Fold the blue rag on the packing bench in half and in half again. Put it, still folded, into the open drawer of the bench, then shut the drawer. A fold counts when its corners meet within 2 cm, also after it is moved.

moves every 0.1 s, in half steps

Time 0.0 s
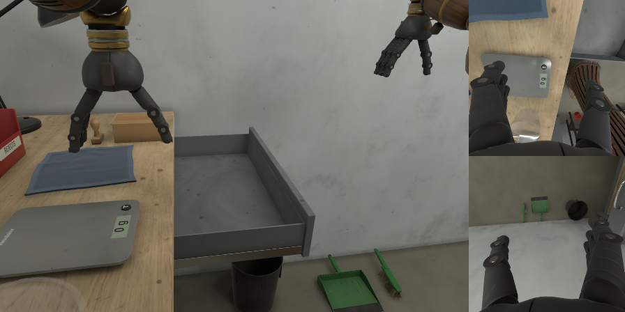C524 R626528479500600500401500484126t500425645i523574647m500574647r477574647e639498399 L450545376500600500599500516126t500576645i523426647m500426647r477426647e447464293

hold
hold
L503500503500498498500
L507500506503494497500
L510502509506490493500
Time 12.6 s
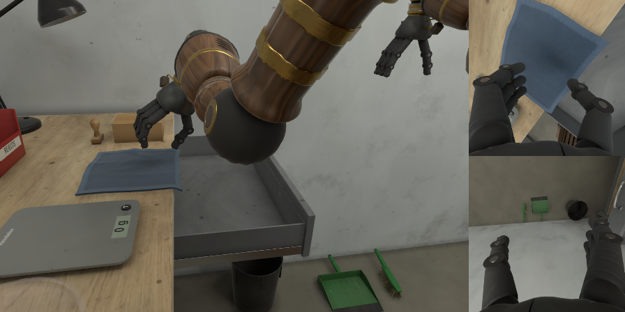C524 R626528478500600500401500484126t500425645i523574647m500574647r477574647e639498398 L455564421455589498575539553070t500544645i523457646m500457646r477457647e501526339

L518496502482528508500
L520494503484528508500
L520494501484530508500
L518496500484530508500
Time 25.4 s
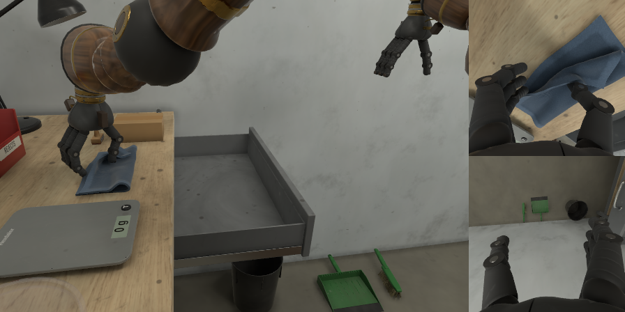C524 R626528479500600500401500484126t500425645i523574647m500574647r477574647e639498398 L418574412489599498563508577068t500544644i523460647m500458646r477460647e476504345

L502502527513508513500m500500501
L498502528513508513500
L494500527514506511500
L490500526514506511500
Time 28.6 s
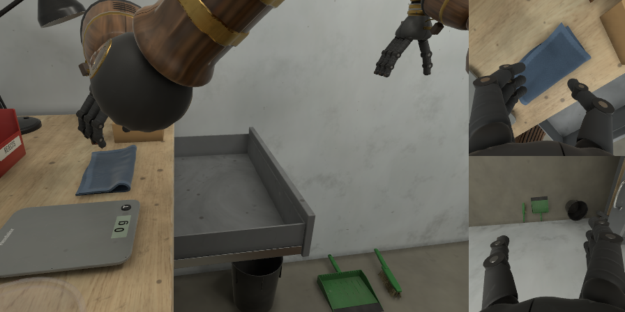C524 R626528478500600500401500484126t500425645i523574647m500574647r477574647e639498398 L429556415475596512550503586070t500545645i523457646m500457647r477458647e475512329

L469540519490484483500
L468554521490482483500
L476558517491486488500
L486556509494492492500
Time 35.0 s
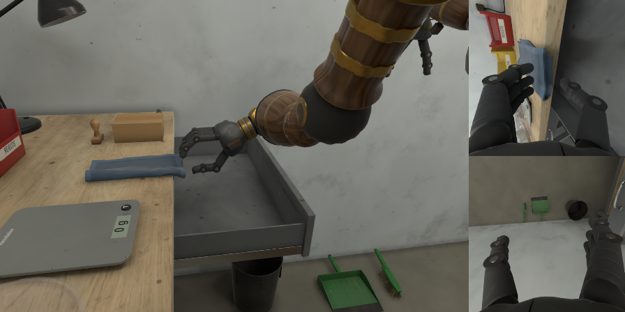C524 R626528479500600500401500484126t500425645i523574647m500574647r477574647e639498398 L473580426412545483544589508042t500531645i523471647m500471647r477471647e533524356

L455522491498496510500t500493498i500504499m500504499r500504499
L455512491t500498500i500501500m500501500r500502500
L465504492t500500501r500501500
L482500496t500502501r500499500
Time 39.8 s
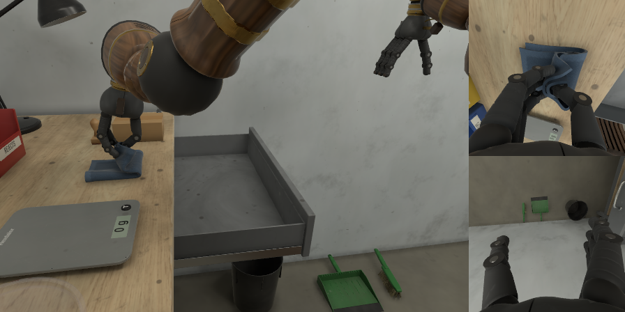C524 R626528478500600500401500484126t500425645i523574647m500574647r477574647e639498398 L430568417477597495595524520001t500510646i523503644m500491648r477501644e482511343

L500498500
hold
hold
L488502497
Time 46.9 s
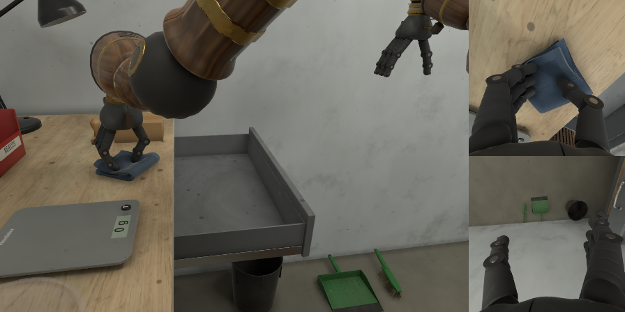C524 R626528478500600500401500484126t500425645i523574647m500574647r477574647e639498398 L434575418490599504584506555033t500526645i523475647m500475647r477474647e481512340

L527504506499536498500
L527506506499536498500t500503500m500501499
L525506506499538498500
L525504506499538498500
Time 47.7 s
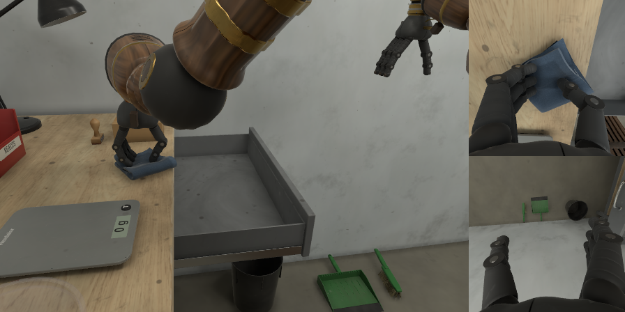C524 R626528478500600500401500484126t500425645i523574647m500574647r477574647e639498398 L443575420494600506600505507034t500527645i523475647m500475646r477475647e484515340

L526504504500538498500
L526506504499536498500i500501499r500500499
L526506504499536498500
L526504504498538500500
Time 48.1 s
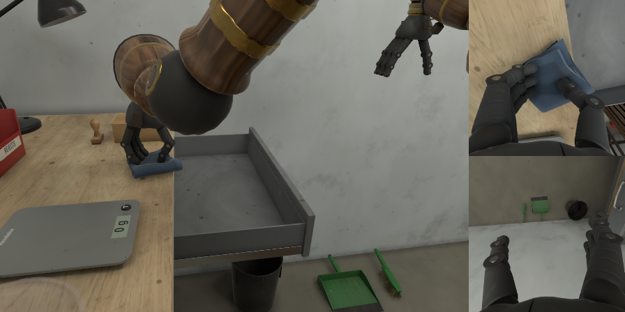C524 R626528478500600500401500484126t500425645i523574647m500574647r477574647e639498398 L449575422497600507597505476034t500527645i523475646m500476646r477476646e485516339

L526504504498538500500
L526504504498534500500r500499501
L516504502498522500500i500500501m500499501
L506502499m500499500
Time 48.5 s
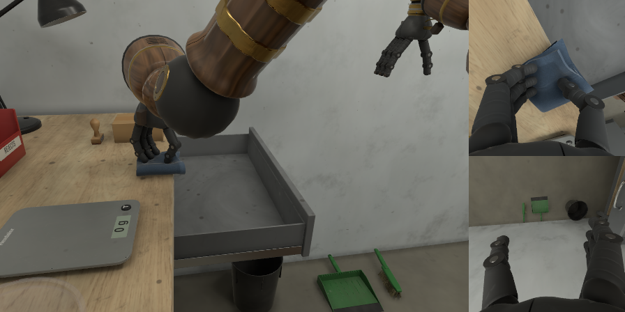C524 R626528478500600500401500484126t500425645i523574647m500574647r477574647e639498398 L453575423498600507589505455034t500527645i523475646m500476647r477476646e487517340

L502488499r500499501
L502470499
L507456497501494506500
L511450498503488513500t500499500
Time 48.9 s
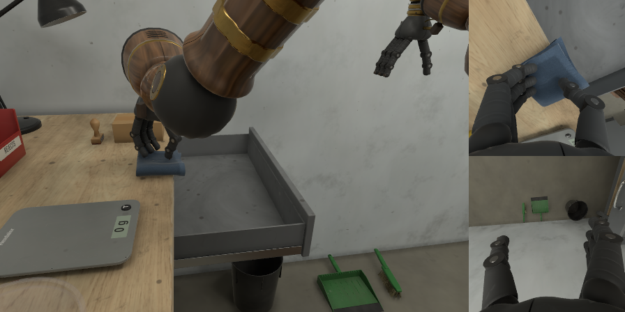C524 R626529479500600500401500484126t500425645i523574647m500574647r477574647e639498398 L454569423496600506589506456036t500529645i523475647m500475646r477474647e487517339

L515462497504482519500
L517478496502478525500
L519488496502476527500
L519492498504476528500
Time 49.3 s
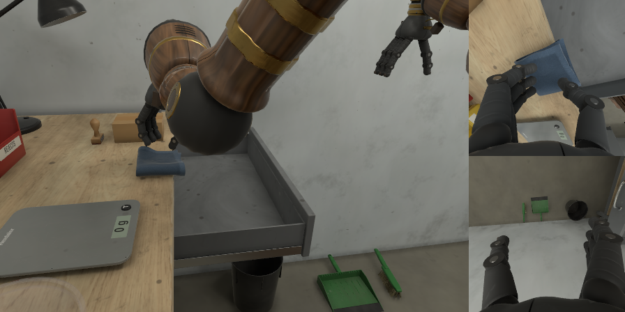C524 R626528478500600500401500484126t500425645i523574647m500574647r477574647e639498398 L457564422478597507593523470035t500528645i523475647m500475646r477474647e492522336

L521494499504476528500
L521496499504476528500
L519496498504476528500
L519496498504476528500i500499500
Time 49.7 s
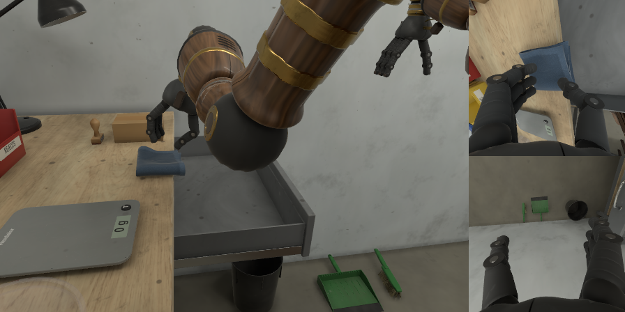C524 R626528479500600500401500484126t500425645i523574647m500574647r477574647e639498398 L461562422458591504590543488035t500528645i523475647m500475646r477474647e503527337

L519496498502476525500
L517496498502478525500
L511498498502486517500
hold
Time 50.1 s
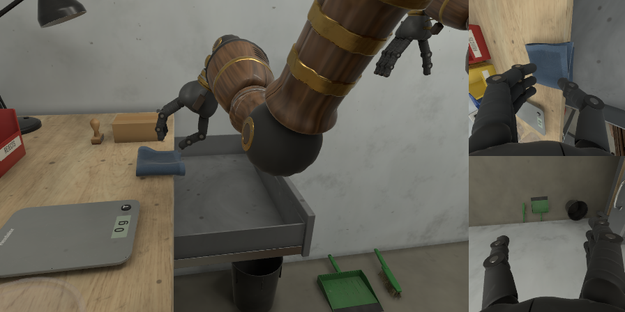C524 R626529479500600500401500484126t500425645i523574647m500574647r477574647e639498398 L464562421443582498582557502035t500528645i523475647m500475646r477474647e513530340

hold
hold
hold
L517512508499496514500t500503500i500496500m500496501r500496500
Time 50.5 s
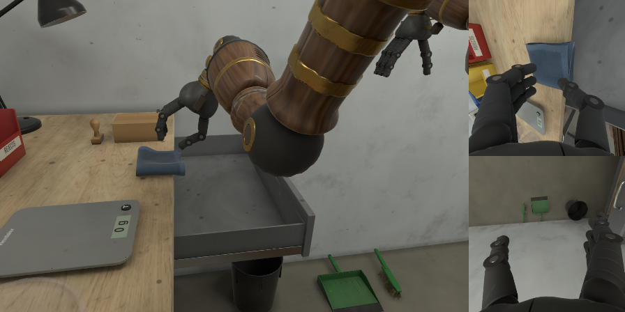C524 R626528478500600500401500484126t500425645i523574647m500574647r477574647e639498398 L464562421443582498582557502035t500528645i523475647m500475646r477474647e514530340

L533524518498492528500t500505500i500494500m500494501r500494500
L542528522496490534500m500495500
L539530519496490534500
L531538516496490534500
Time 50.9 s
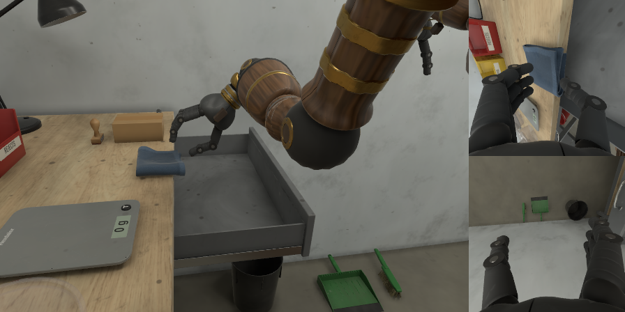C524 R626529479500600500401500484126t500425645i523574647m500574647r477574647e639498398 L471567425426567491567574506044t500532645i523469647m500470647r477469647e528529345

L520542511496492534500
L507546506497494530500
L498548501498492526500
L484542496499494522500
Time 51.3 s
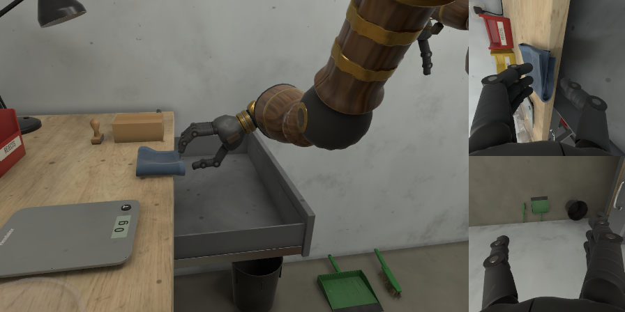C524 R626528478500600500401500484126t500425645i523574647m500574647r477574647e639498398 L473577427414548485547588508045t500532645i523469647m500469647r477469647e533525354

L464528494498496516500
L453516491498498508500
L457506492
L471502491
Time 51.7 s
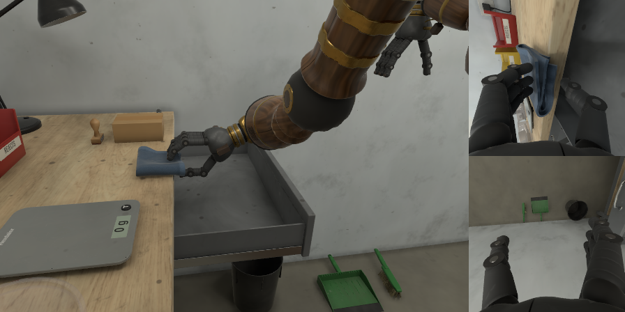C524 R626529479500600500401500484126t500425645i523574647m500574647r477574647e639498398 L464581425410540482540591507045t500532645i523469647m500469647r477469647e528521358

hold
hold
hold
L500500500
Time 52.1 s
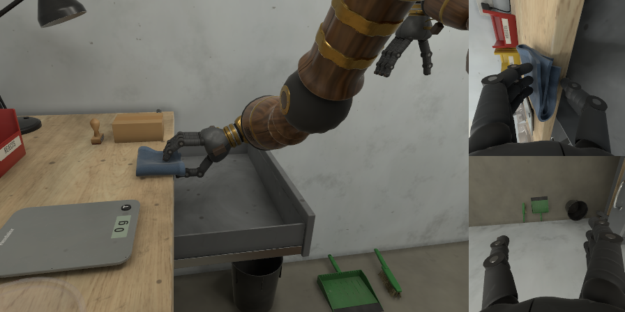C524 R626529479500600500401500484126t500425645i523574647m500574647r477574647e639498398 L463581425410541483540591507045t500532645i523469647m500469647r477469647e527522358

hold
L498494500t500494500i500505500m500505500r500506500
L498480500
L500472498t500494500i500505500m500505500r500506500
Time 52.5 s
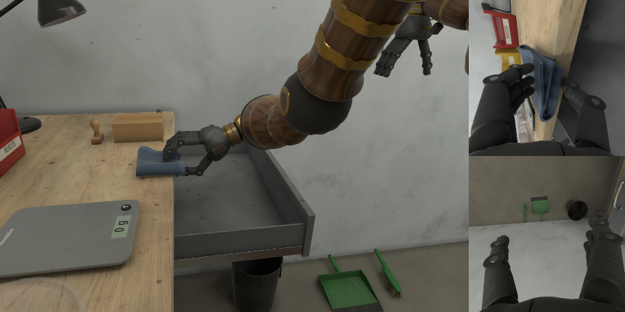C524 R626528479500600500401500484126t500425645i523574647m500574647r477574647e639498398 L463579425410541483540591507039t500529645i523472647m500472647r477472647e527522357

L500470498t500494500i500506500m500505500r500506500
L500476498t500494500i500506500m500505500r500506500
L500486500t500494500i500506500m500505500r500506500
Lt500494500i500506500m500505500r500506500
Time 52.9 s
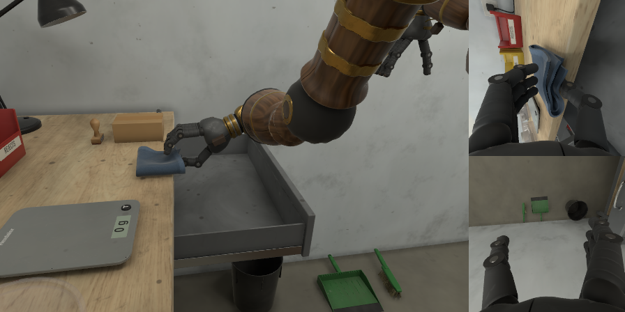C524 R626528478500600500401500484126t500425645i523574647m500574647r477574647e639498398 L463575425411541483540591507028t500524646i523478647m500478647r477479647e528524354

Lt500493499i500506500m500505500r500506499
L498498500t500493499i500506500m500505500r500506499
Lt500493499i500506500m500505500r500506500
Lt500494500i500506500m500505500r500505500
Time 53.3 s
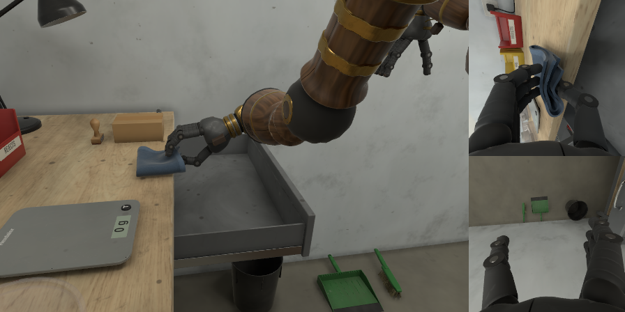C524 R626528479500600500401500484126t500425645i523574647m500574647r477574647e639498398 L463574425410541483540591507016t500517645i523485647m500483647r477486647e528524354

Lt500495500i500506500m500505500r500505500
Lt500495500i500506500m500505500r500506500
Lt500494500i500506500m500506500r500505500
Lt500494499i500506499m500507499r500506499
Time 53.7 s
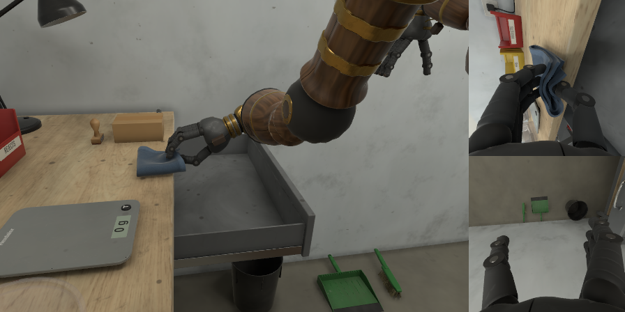C524 R626529479500600500401500484126t500425645i523574647m500574647r477574647e639498398 L463574425410541483540591507010t500514646i523491647m500487648r477491647e528524354

Lt500495499i500507499m500508499r500506499
Lt500498499i500507500m500504499r500506500
Lr500505500
Lt500495498i500502499m500505498r500501499
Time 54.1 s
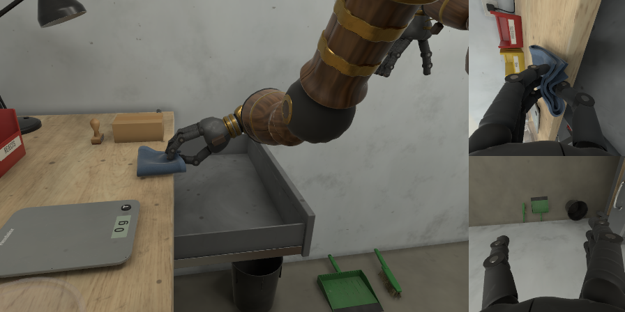C524 R626528479500600500401500484126t500425645i523574647m500574647r477574647e639498398 L463574425410541483540591507010t500515647i523496648m500488648r477495648e528524354

Lt500490496i500503497m500507497r500503498
Lt500486495i500505497m500509497r500504498
Lt500484493i500507496m500510496r500506497
Lt500485494i500506497
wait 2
